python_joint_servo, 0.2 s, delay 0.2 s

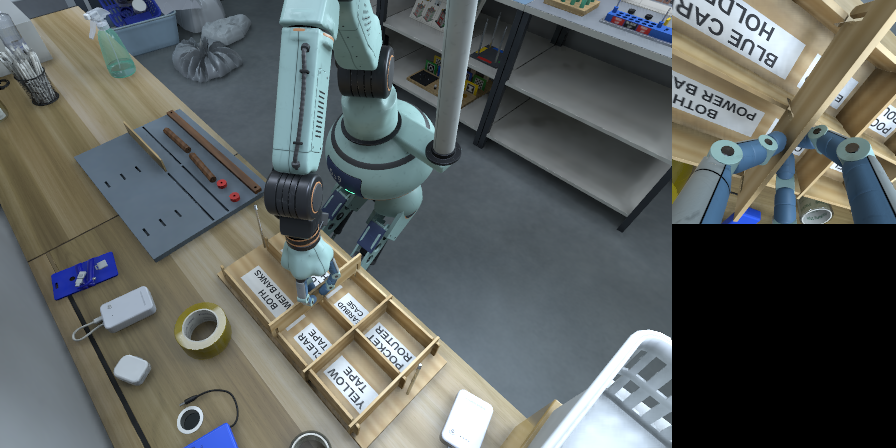R joints -33 23 107 1 37 -59, 375 290 109, 1 13 -99, -3 99 13, 10, tips 0 -6 146, 13 10 147, -14 9 147. Torso joints 199. Base. Camera 604 620 810, -41 -47 -78, -75 66 0
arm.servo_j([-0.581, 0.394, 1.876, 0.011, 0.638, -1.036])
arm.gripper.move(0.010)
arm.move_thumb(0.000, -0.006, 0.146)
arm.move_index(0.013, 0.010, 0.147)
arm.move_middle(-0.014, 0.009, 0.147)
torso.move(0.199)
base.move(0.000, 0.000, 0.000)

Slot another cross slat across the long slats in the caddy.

arm.servo_j([-0.578, 0.419, 1.882, 0.012, 0.606, -1.040])
arm.gripper.move(0.000)
arm.move_thumb(0.000, 0.009, 0.136)
arm.move_index(0.009, -0.002, 0.142)
arm.move_middle(-0.011, -0.003, 0.143)
